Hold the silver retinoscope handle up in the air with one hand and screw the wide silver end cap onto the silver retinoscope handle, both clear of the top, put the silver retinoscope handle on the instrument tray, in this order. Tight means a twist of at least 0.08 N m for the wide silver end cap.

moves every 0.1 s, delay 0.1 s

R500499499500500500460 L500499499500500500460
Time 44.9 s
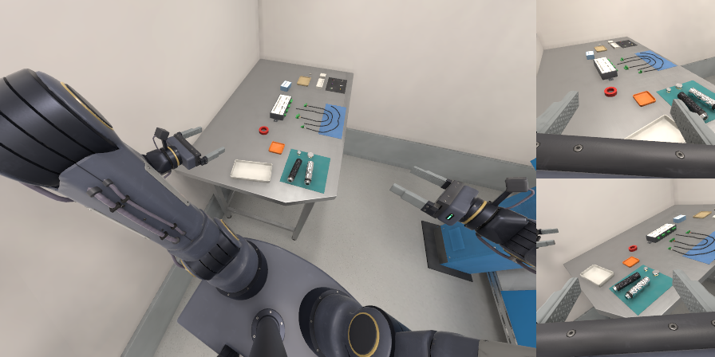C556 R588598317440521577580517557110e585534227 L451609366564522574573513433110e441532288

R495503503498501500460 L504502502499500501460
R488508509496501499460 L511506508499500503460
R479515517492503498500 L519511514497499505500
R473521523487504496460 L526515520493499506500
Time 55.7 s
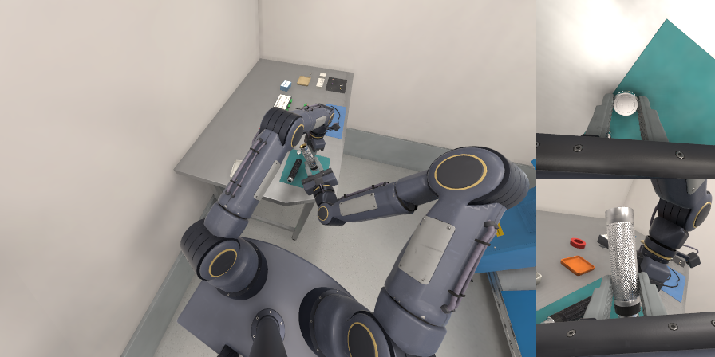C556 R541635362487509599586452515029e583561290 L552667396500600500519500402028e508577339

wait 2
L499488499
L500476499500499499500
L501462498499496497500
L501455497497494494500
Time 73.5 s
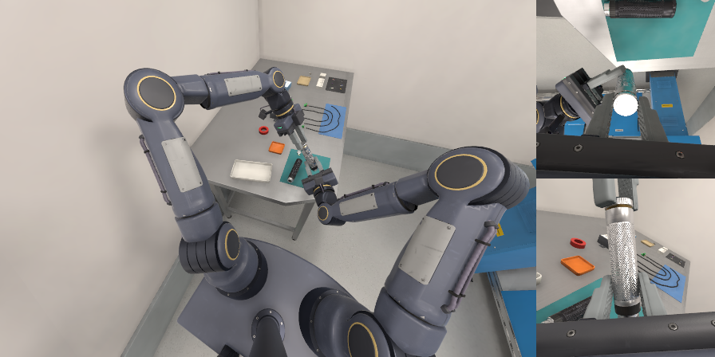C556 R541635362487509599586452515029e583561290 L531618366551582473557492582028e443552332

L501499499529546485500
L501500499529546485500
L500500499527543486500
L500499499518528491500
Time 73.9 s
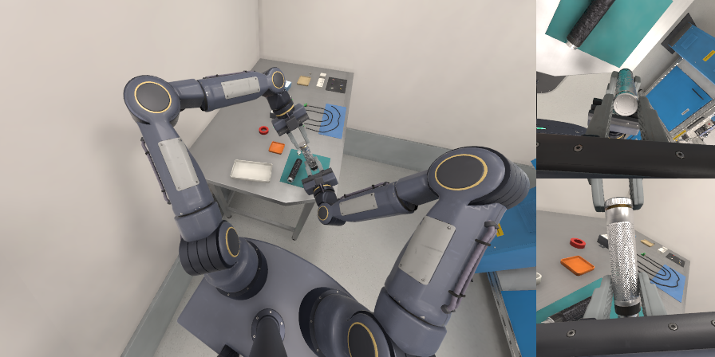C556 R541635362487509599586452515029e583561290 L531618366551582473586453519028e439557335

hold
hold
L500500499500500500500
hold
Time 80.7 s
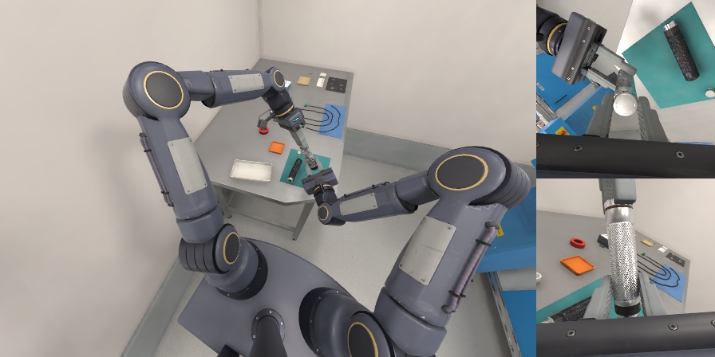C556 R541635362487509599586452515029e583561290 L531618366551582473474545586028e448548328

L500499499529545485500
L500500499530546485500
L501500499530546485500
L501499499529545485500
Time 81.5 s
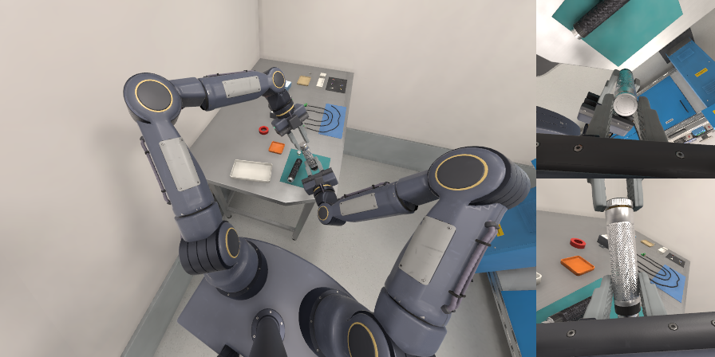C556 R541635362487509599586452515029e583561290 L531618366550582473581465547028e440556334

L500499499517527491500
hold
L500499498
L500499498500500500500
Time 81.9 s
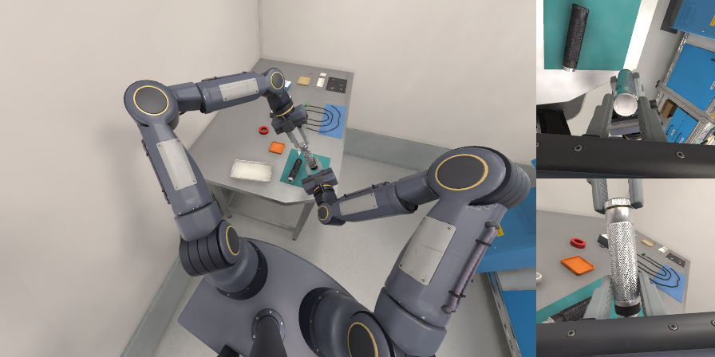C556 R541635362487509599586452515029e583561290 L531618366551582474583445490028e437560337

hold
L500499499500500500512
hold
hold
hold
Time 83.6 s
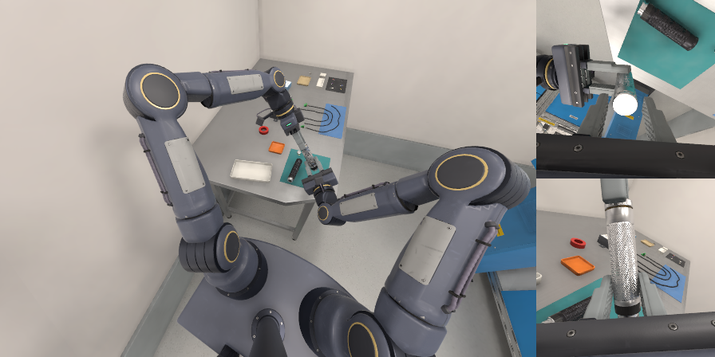C556 R541635362487509599586452515029e583561290 L531618366551582473497532595040e446549329

L500499498472454515500
L500499498471454515500
L500499499471454514500
L500499499471454515500
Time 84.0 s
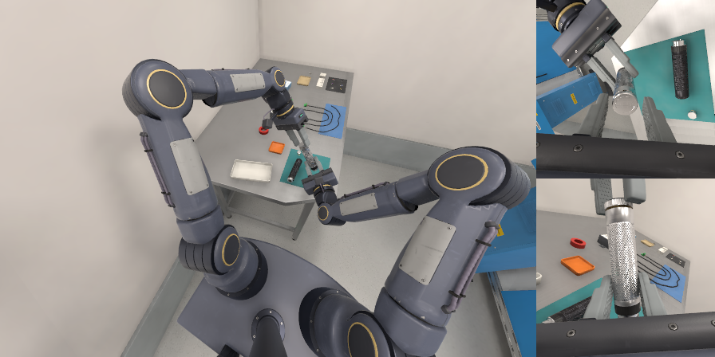C556 R541635362487509599586452515029e583561290 L531618366551582474435557551040e450545326

L500499499471454515500
L501499499471453515500
L500499499472454515500
L500499498472455514500
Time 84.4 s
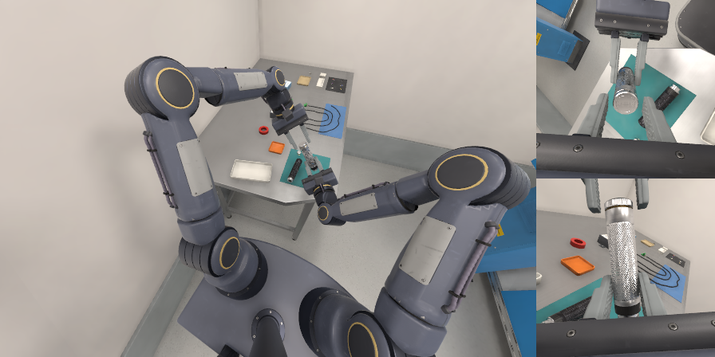C556 R541635362487509599586452515029e583561290 L531618366551582473414548483040e454543324

L500499499472454514500
L500500499472455515500
L500500499472454515500
L500499498472454515500
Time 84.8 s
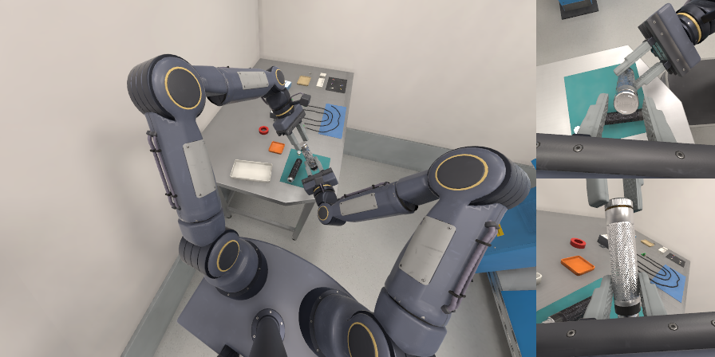C556 R541635362487509599586452515029e583561290 L531618366551582473448504415040e458541322

L500499498471453515500
L500499499471453515500e506499499
L500500499471453515500
L500499499472454515500
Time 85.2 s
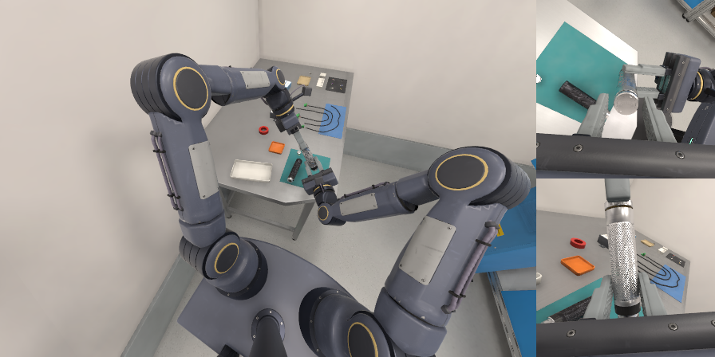C556 R541635362487509599586452515029e583561290 L531618366551582473516461409040e461540320

L500499499474457514500
L501499499483472509500
L500500499494490503500
hold
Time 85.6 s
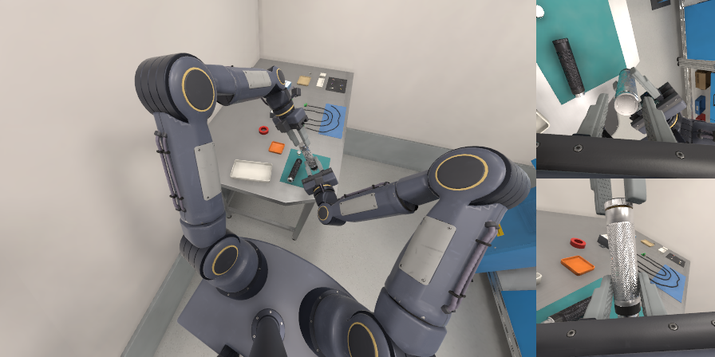C556 R541635362487509599586452515029e583561290 L531618366550582473560444443040e464539319

L500499498500500500478
hold
L500499499
hold
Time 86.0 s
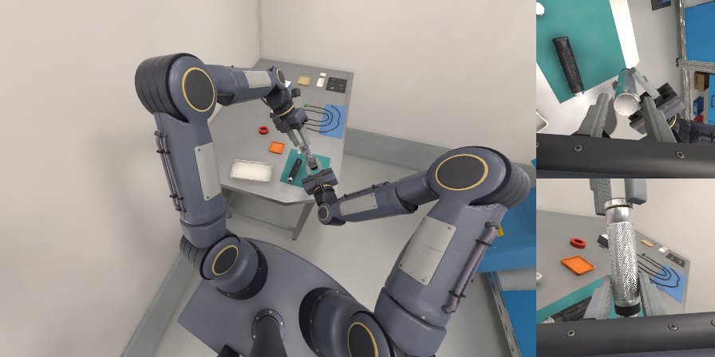C556 R541635362487509599586452515029e583561290 L531618366551582473562444445040e464539319

hold
hold
L500499499502503499500
L500499499512519494500
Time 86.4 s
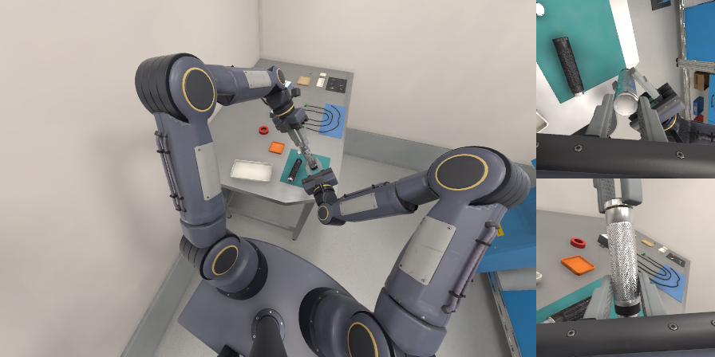C556 R541635362487509599586452516029e583561290 L531618366551582473561444444028e464539319

L500499499523536488500
L499500499528544486500
L499500499529546485500
L500500499529546485500
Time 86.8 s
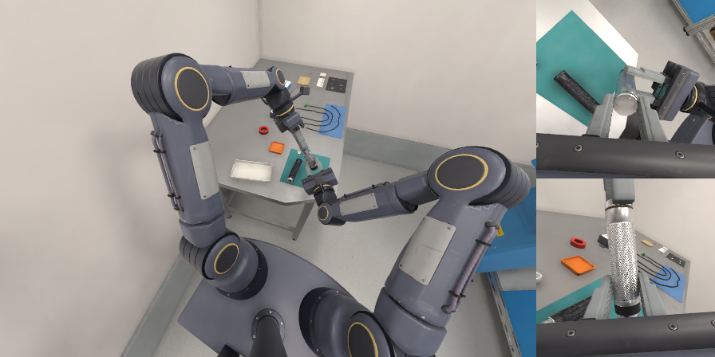C556 R541635362487509599586452515029e583561290 L531618366551582473515461409028e461540320

L500499499530547485500
L500499499529546486500
L499500499529546486500
L499500499529545486500
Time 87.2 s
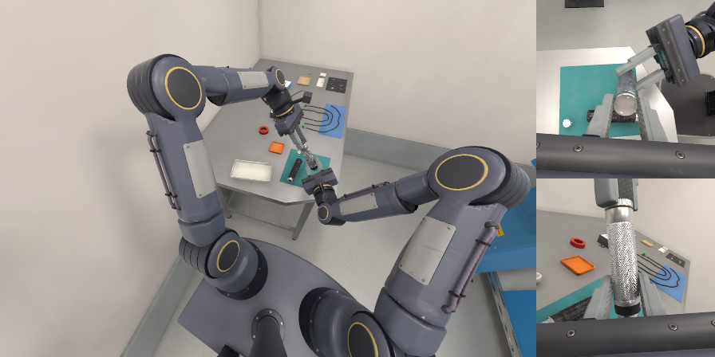C556 R541635362487509599586452515029e583561290 L531618366551582473454500411028e458541322

L500499499529546485500
L500499499529546486500
L500500499529547486500
L500500499529546486500
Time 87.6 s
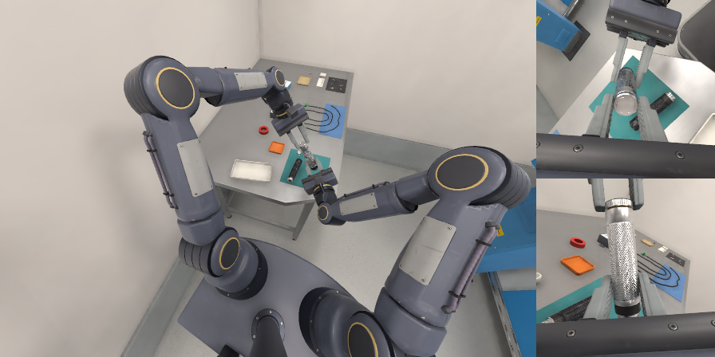C556 R541635362487509599586452515029e583561290 L531618366551582474416542467028e454543324

L500500499529547485500
L500499499529546486500
L500499499529547486500
L500500499529546486500
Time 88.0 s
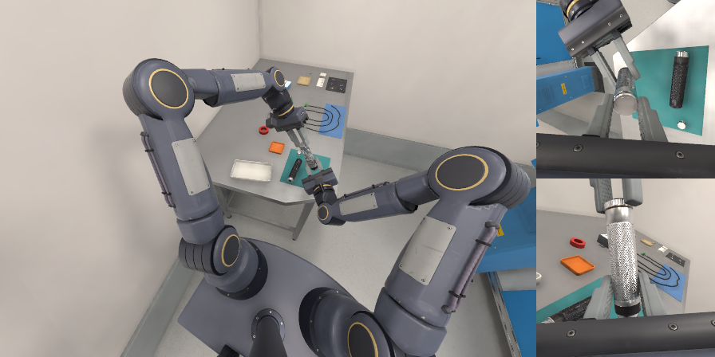C556 R541635362488509599587452515029e583561290 L531618366551582473437557553028e451545326

L500500499529545486500e489509508
L500500499529546485500
L500499499530546485500
L500499499530546485500
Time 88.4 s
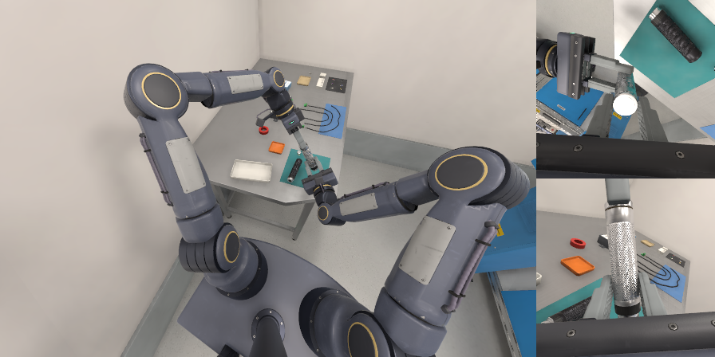C556 R541635362487509599586452515029e583561290 L531618366551581472500532595028e447549329

L500500499530546485500
L500500499530546485500
L501499499530546485500
L501499499530546485500
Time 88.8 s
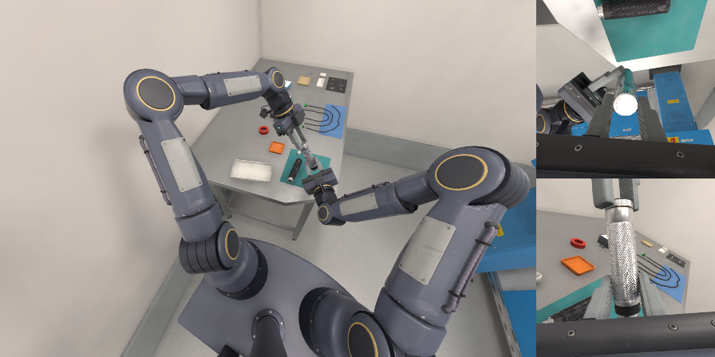C556 R541635362487508599586452515029e583561290 L531618366551582473557492582028e443552332

L500499499529545485500
L500500499529546485500
L500499499527542486500
L500499499517527491500
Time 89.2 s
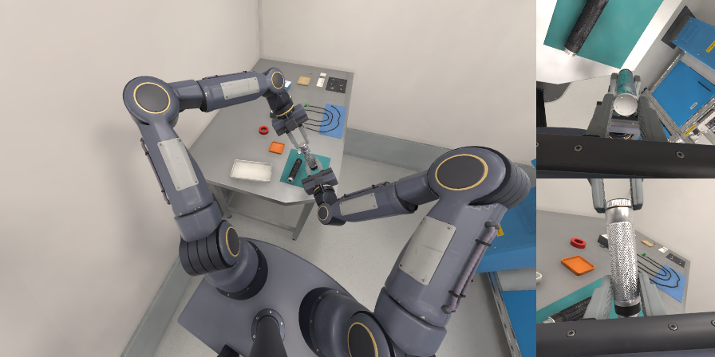C556 R541635362487509599586452515029e583561290 L531618366551582473586450509028e439557335

hold
L500499498501502500500
hold
L500499499500500500512
L500500499
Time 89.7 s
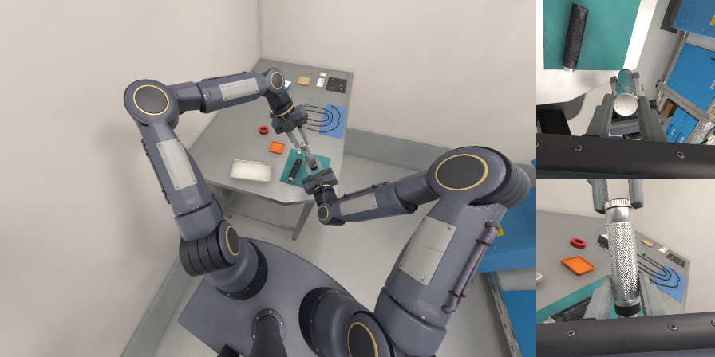C556 R541635362487509599586452515029e583561290 L531618366551582473583445489028e437560336

hold
hold
hold
hold
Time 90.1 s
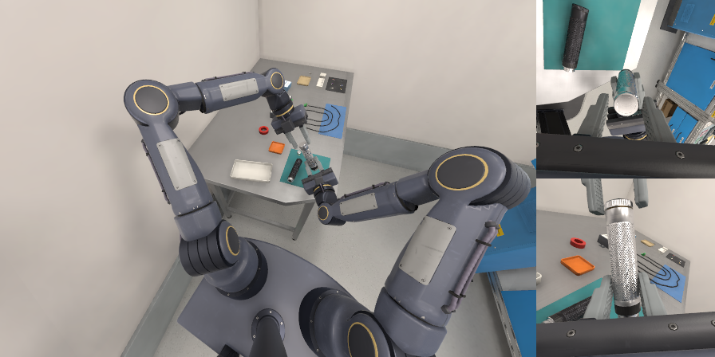C556 R541635362487509599586452515029e583561290 L531618366551582473583445490040e437560337

L500499498498497502500
L500499498489481507500
L501499499478464511500
L501499498473456514500
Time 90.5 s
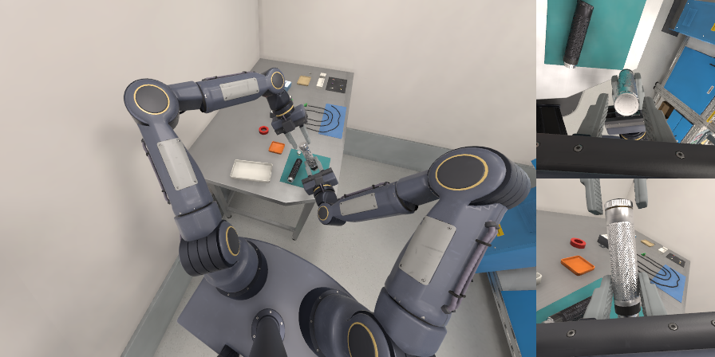C556 R541635362487509599586452515029e583561290 L531618366550582474586448503040e438558336

L500499499471454515500
L500498499471454515500
L500499499471453515500
L500499499472453515500
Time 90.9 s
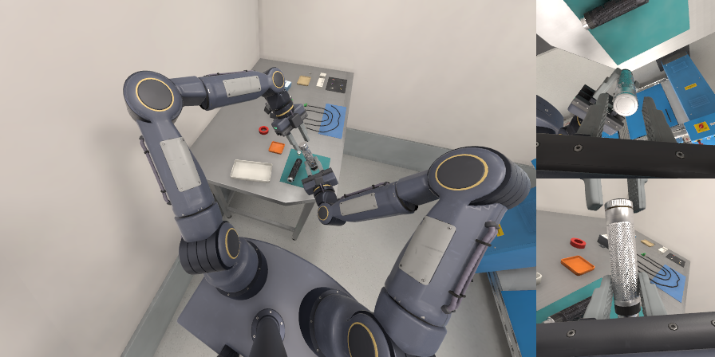C556 R541635362487509599586452515029e583561290 L531618366551582473573476564040e442553332

L500499499472453515500
L500499499471453515500
L500499498471455514500
L500499498471454515500
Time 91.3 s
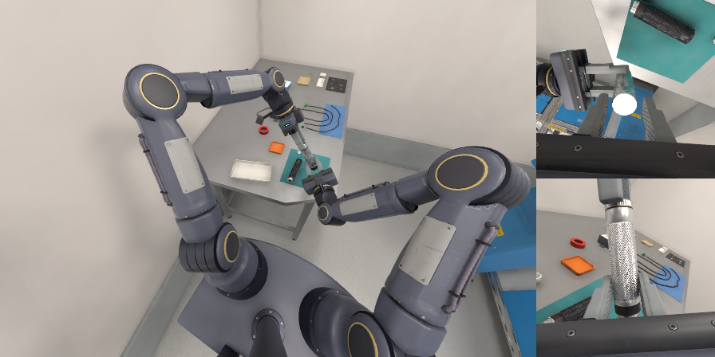C556 R541635362487509599586452515029e583561290 L531618366551582474506527596040e446548329

L500499499472454515500
L501499499472454515500
L500499499471454514500
L500499499471453515500
